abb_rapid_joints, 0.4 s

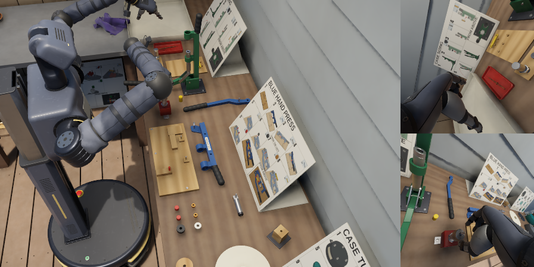R joints 113 -9 -96 93 86 -106 134, 433 102 142, 0 0 -100, 80 -60 0, 23, tips 14 20 124, 15 73 125, 6 43 73, -10 40 64, -22 40 56. L joints -40 88 61 100 74 -70 -16, 490 574 193, 12 43 -89, -96 26 0, 70, tips 15 12 123, 16 -102 125, 6 -43 75, -10 -40 66, -22 -39 59. Torso joints 612. Base. Camera 217 -1043 1172, 21 62 -75, 95 -31 1
T_ROB_R: MoveAbsJ [112.6,-9.1,-96.2,92.9,86.0,-106.4,134.1], vmax, fine, tool0;
T_ROB_R: g_MoveTo 22.9;
T_ROB_R: Set_thumb [14.0,20.3,124.0];
T_ROB_R: Set_index [14.9,73.3,125.1];
T_ROB_R: Set_middle [6.0,43.0,72.6];
T_ROB_R: Set_ring [-10.2,40.2,63.8];
T_ROB_R: Set_little [-22.0,40.0,55.9];
T_ROB_L: MoveAbsJ [-39.6,88.1,61.0,100.0,74.5,-70.5,-15.5], vmax, fine, tool0;
T_ROB_L: g_MoveTo 69.6;
T_ROB_L: Set_thumb [15.0,12.0,123.1];
T_ROB_L: Set_index [15.5,-102.1,124.9];
T_ROB_L: Set_middle [6.3,-43.2,74.6];
T_ROB_L: Set_ring [-10.1,-39.8,65.7];
T_ROB_L: Set_little [-21.6,-39.5,59.1];
Set_torso [611.9];
Set_base [0.0,0.0,0.0];

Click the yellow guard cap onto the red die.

T_ROB_R: MoveAbsJ [112.7,-9.0,-96.1,93.0,86.0,-106.4,134.0], vmax, fine, tool0;
T_ROB_R: g_MoveTo 64.4;
T_ROB_R: Set_thumb [14.5,-4.5,125.3];
T_ROB_R: Set_index [18.1,98.9,126.5];
T_ROB_R: Set_middle [5.0,69.9,118.3];
T_ROB_R: Set_ring [-10.1,40.1,65.2];
T_ROB_R: Set_little [-21.9,39.8,58.7];
T_ROB_L: g_MoveTo 70.2;
T_ROB_L: Set_thumb [15.6,12.7,123.4];
T_ROB_L: Set_index [15.5,-105.4,123.6];
T_ROB_L: Set_middle [6.3,-43.2,74.7];
T_ROB_L: Set_ring [-10.1,-39.7,65.6];
T_ROB_L: Set_little [-20.9,-39.5,58.4];
Set_base [0.0,0.1,0.0];
